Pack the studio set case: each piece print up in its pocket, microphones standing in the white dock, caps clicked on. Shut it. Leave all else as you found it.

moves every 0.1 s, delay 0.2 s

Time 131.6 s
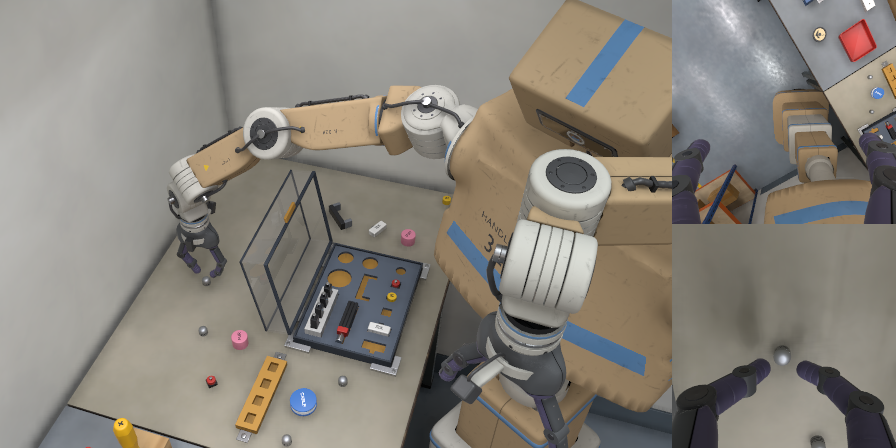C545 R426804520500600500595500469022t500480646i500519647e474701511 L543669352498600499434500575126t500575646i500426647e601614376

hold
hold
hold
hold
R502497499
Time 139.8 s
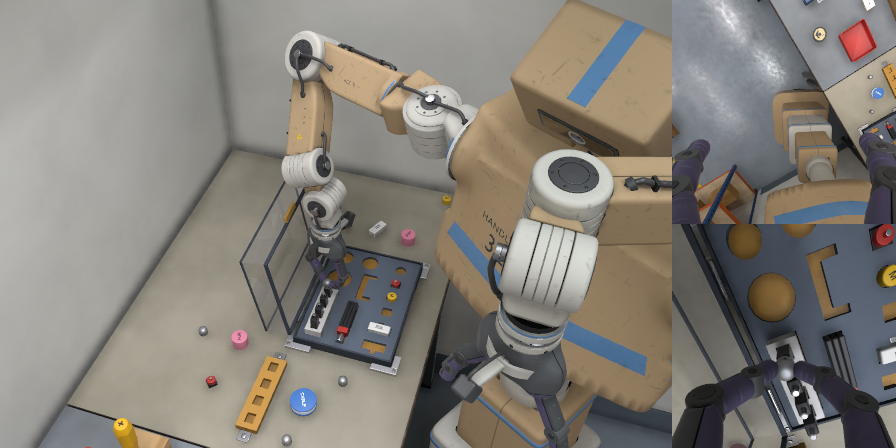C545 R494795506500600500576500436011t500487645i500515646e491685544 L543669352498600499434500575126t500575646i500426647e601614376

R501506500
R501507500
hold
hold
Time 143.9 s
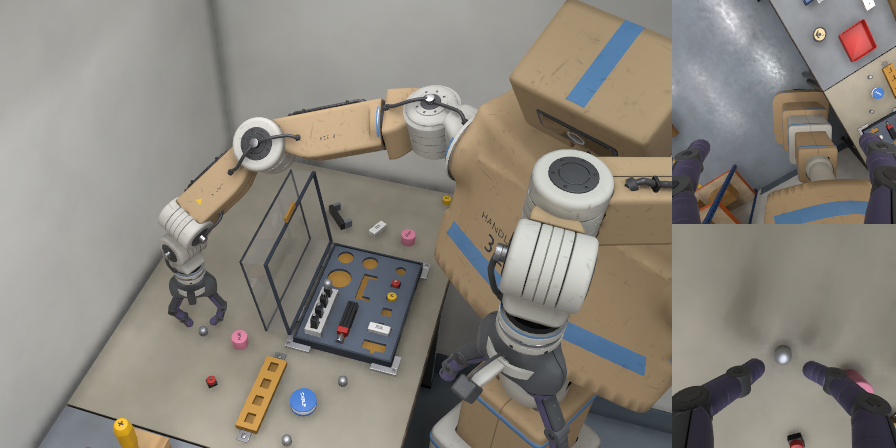C545 R428804486500600500600500508033t500475646i500524647e470698499 L543669352498600499434500575126t500575646i500426647e602614376

hold
hold
hold
R502497499
hold
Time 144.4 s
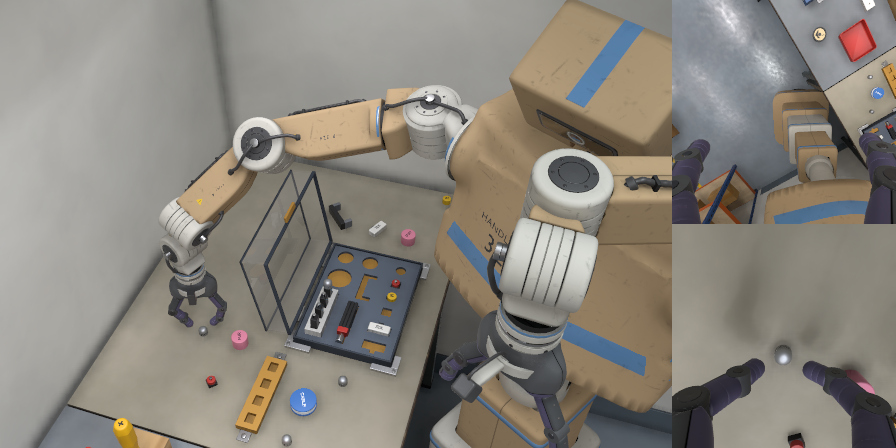C545 R428804486500600500600500508033t500475646i500524647e470698499 L543669352498600499434500575126t500575646i500426647e602614376

hold
hold
R502503501
R501508501
R501510500
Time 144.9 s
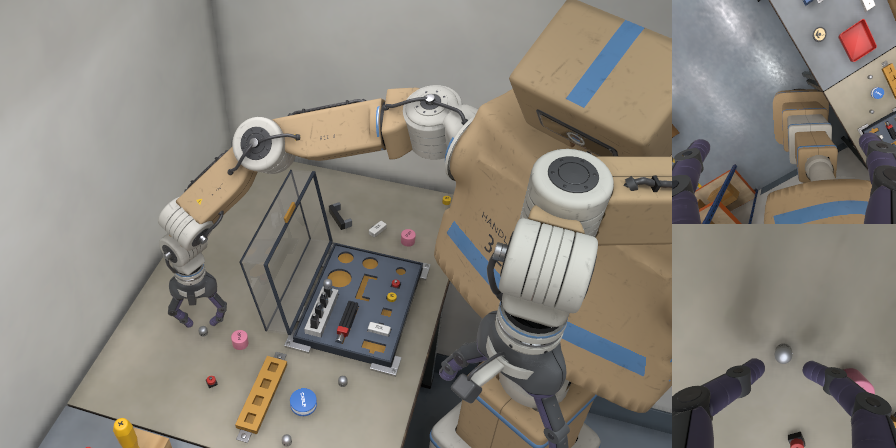C545 R428804486500600500600500508033t500475646i500524647e470698498 L543669352498600499434500575126t500575646i500426647e602614376

R502509500
R502507500
R503505500
R503502500
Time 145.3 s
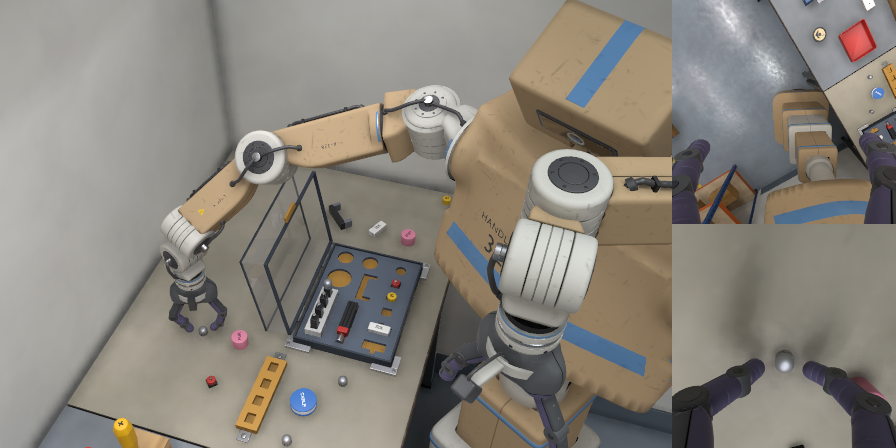C545 R428809486500600500600500508033t500475646i500524647e471703495 L543669352498600499434500575126t500575646i500426647e602614376

hold
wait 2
Rt500505500i500495500
hold
Rt500505500i500495500
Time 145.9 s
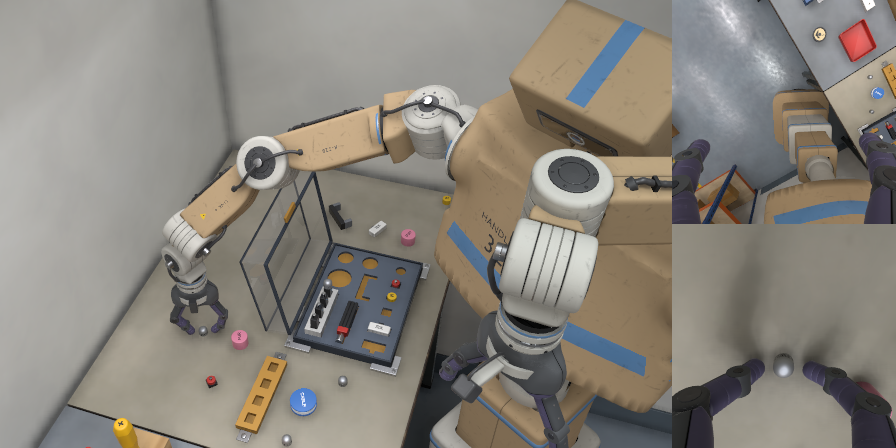C545 R428810486500600500600500508032t500475646i500524647e472704495 L543669352498600499434500575126t500575646i500426647e602614376

Rt500505500i500495500
Rt500505500i500495500
Rt500505500i500495500
Rt500505500i500495500
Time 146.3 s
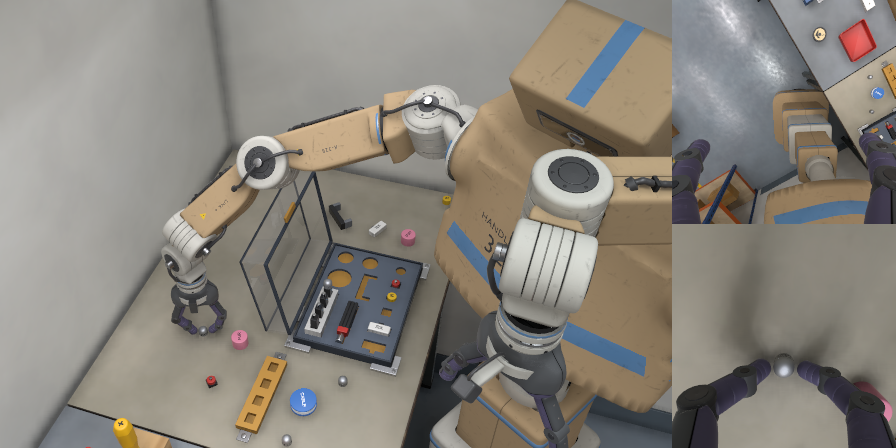C545 R428810486500600500600500508019t500482646i500518647e472704495 L543669352498600499434500575126t500575646i500426647e602614376

Rt500503499i500496499
Rt500506497i500490496
Rt500509495i500485493
R502491500t500510496
R502480500t500510496i500485494
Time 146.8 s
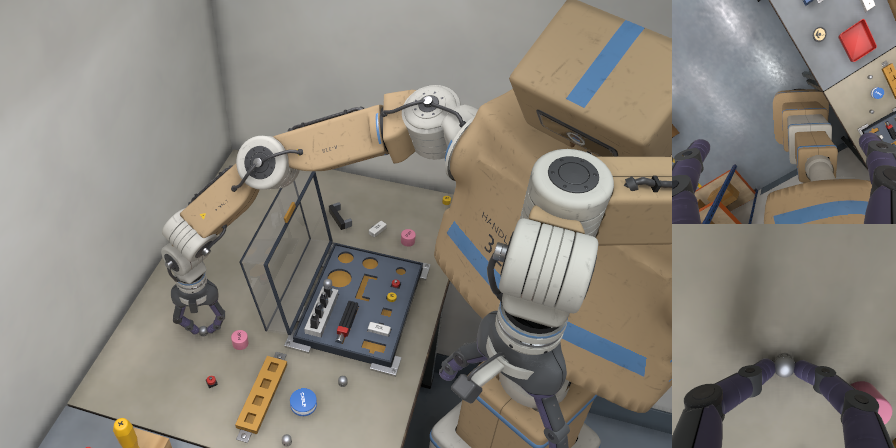C545 R428810486500600500600500508014t500485646i500515647e472704495 L543669352498600499434500575126t500575646i500426647e602614376

R502465500
R502452500
R502451492
R503461477
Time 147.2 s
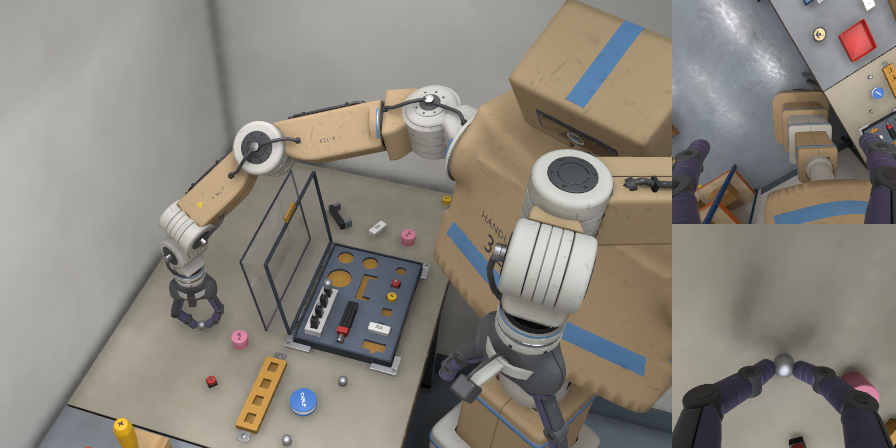C545 R428801485499600500600501508013t500485646i500515646e470693502 L543669352498600499434500575126t500575646i500426647e602614376

R511476462500500499500
R525490453
R539497455e498496489
R549498461
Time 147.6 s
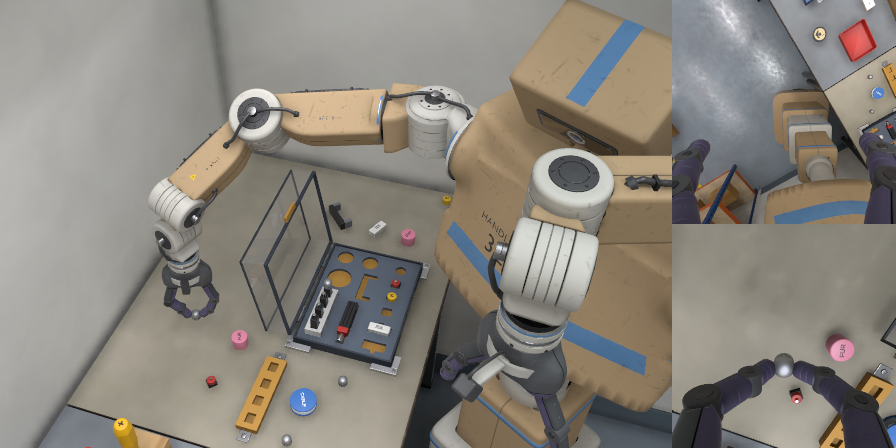C545 R430787475499600500600501508013t500485646i500515646e469687501 L543669352498600499434500575126t500575646i500426647e602614376

R556497470
R559498477
R561499481
R562499484
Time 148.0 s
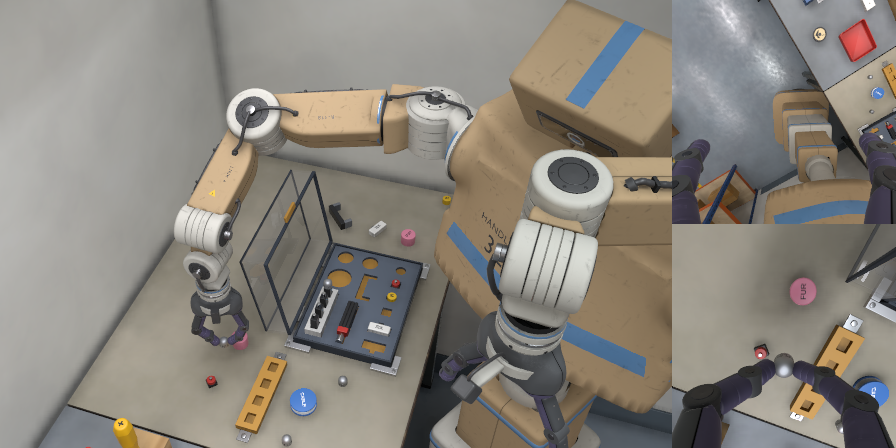C545 R450787460499600500600501508013t500485646i500515646e469686501 L544669352498600499434500575126t500575646i500426647e602614376

R564499492
R564499502e500505496
R561499516e501505503
R554499530e502505515
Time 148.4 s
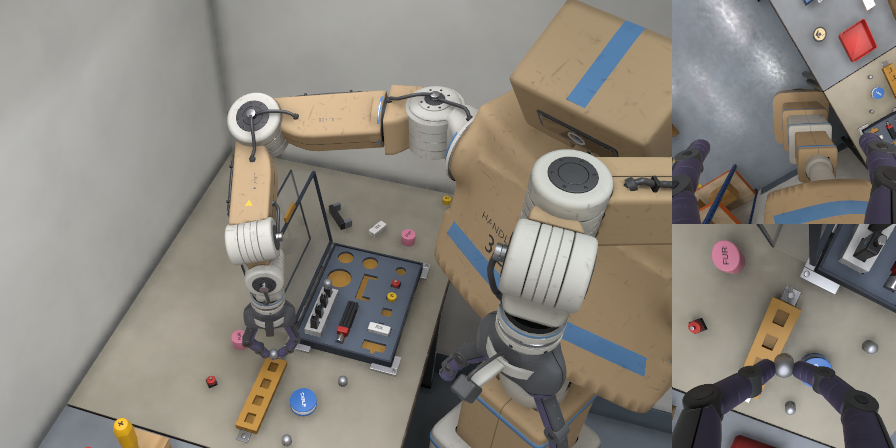C545 R475787455499600500600501508013t500485646i500515646e469689499 L543669352499600499434500575126t500575646i500426647e601614376

R544499543e506506528
R535499551e510504540
R523498556
R512498559
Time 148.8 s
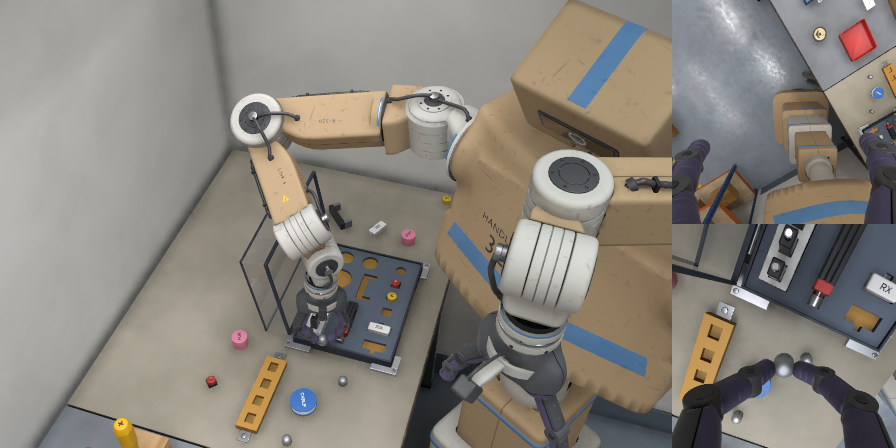C545 R496787468499600500600501508013t500485646i500515646e471691509 L543669352498600499434500575126t500575646i500426647e601614376

R498499554
R486500544
R481502532
R484505519
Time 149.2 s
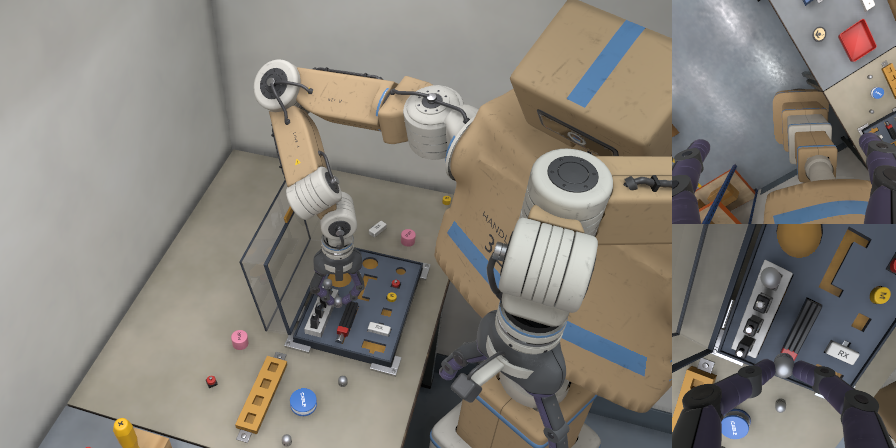C545 R498787491500600500600500508013t500485646i500515646e484687536 L544669352498600499434500575126t500575646i500426647e601614376

R491505510
hold
R501499501
hold
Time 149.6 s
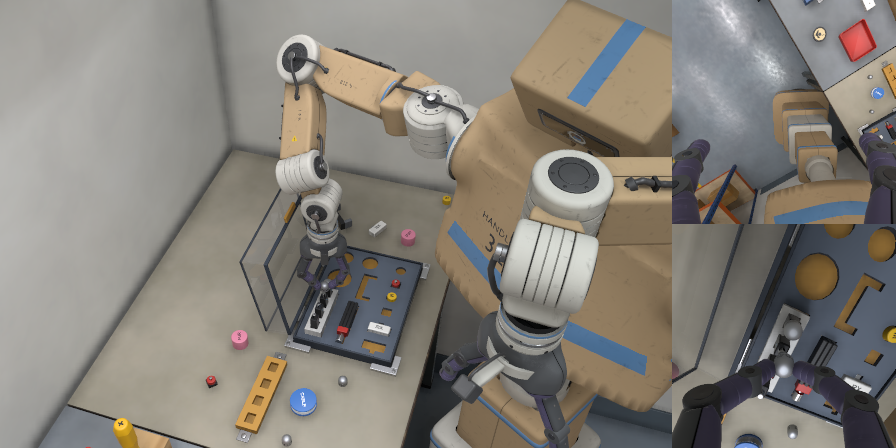C545 R492789498500600500600500508013t500485646i500515646e488685541 L543670352498600499434500575126t500575646i500426647e601614376

hold
hold
hold
R501499500
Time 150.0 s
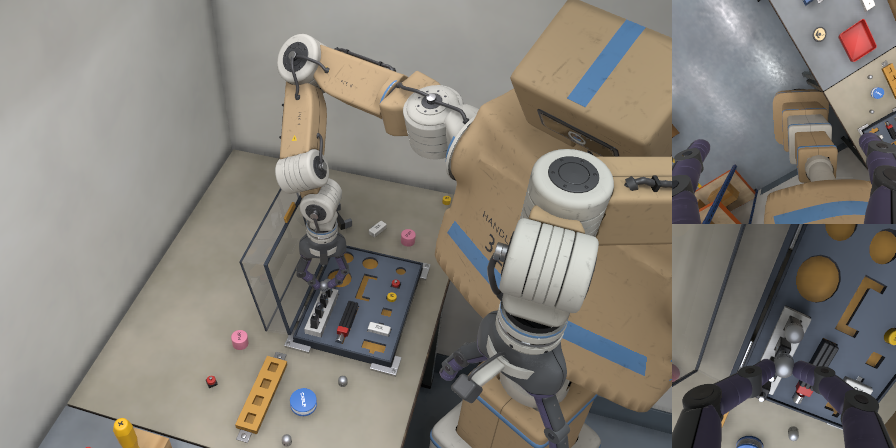C545 R492790499500600500600500508013t500485646i500515646e488685541 L543669352498600499434500575126t500575646i500426647e601614376

hold
R501499500
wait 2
R501504499
R501509499
R501508499
R502505499
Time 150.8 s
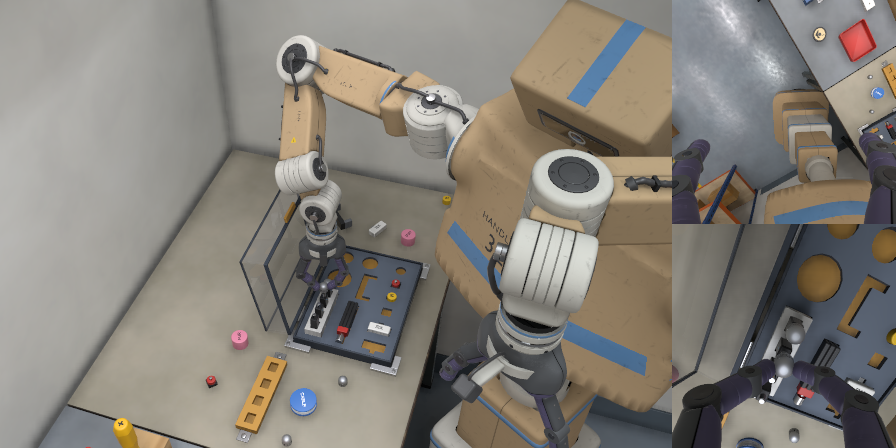C545 R492792498500600500600500508013t500485646i500515646e487686540 L544669352498600499434500575126t500575646i500426647e601614376

R502503500
R502502500
hold
hold
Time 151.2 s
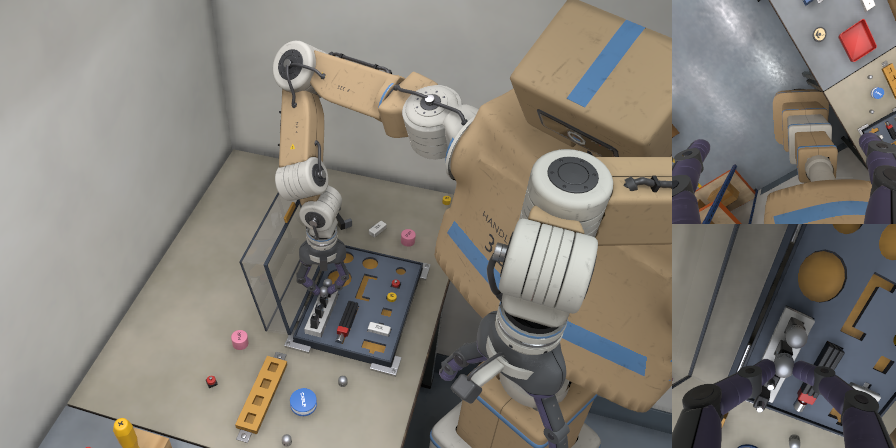C545 R492794498500600500600500508013t500485646i500515646e486687539 L543669352498600499434500575126t500575646i500426647e601614376

R501499499
hold
hold
R501499500t500513495i500482492
R502500500t500521490i500471485
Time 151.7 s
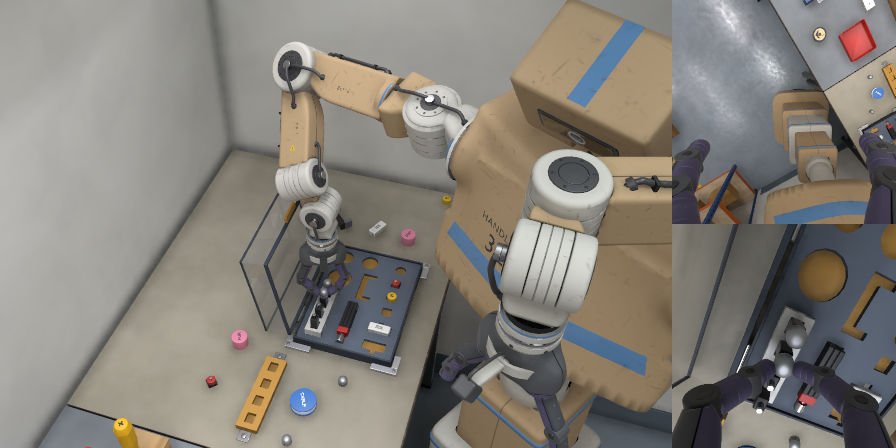C545 R492794498500600500600500508013t500485646i500515646e486687538 L543669352498600499434500575126t500575646i500426647e601614376

R502501500t500525487i500465480
R501502500i500465479
R501503501
R501504501
R501506501
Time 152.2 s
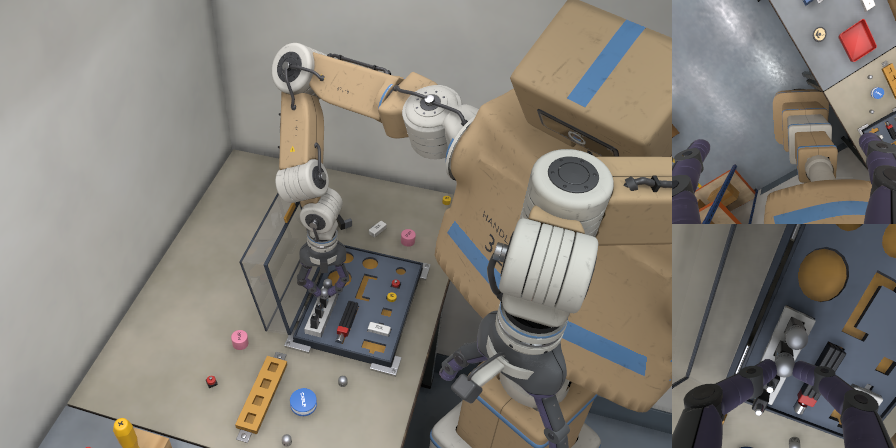C545 R492795498500600500600500508011t500487645i500514646e486687538 L544669352498600499434500575126t500575646i500426647e601614376

R501507501
R502506501
R502506501
hold
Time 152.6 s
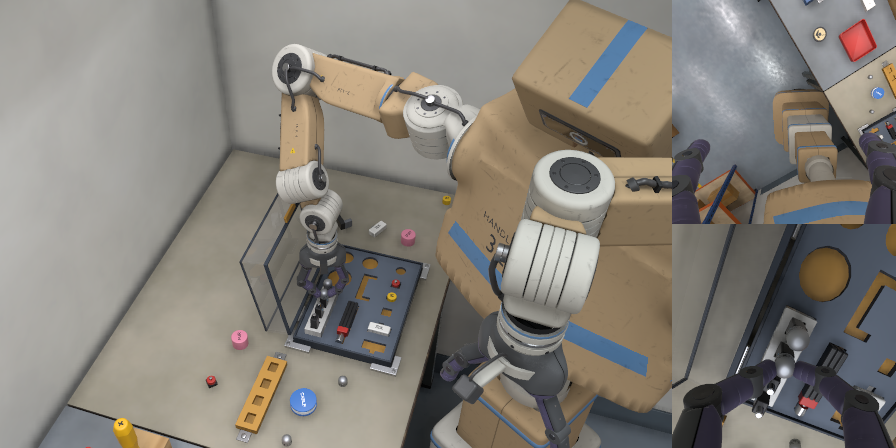C545 R492796498500600500600500508011t500487645i500515645e485687538 L544670352498600499434500575126t500575646i500426647e601614376

hold
hold
hold
hold
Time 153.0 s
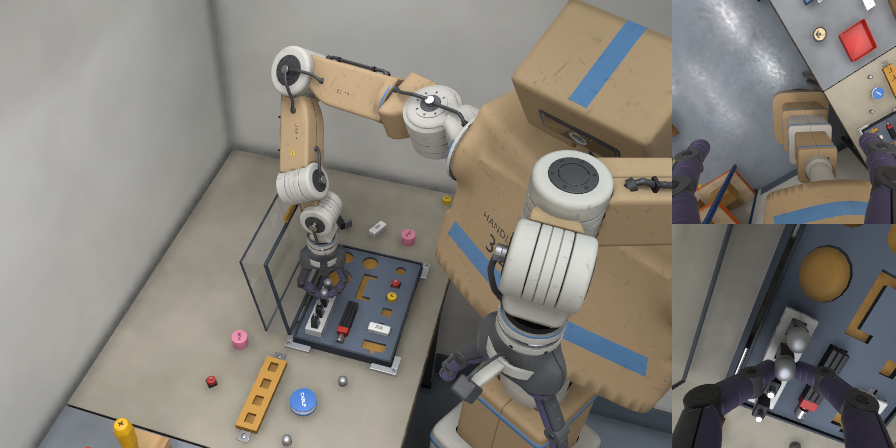C545 R492797498500600500600500508010t500487645i500514645e485688537 L543670352498600499434500575126t500575646i500426647e601615376

hold
hold
hold
hold
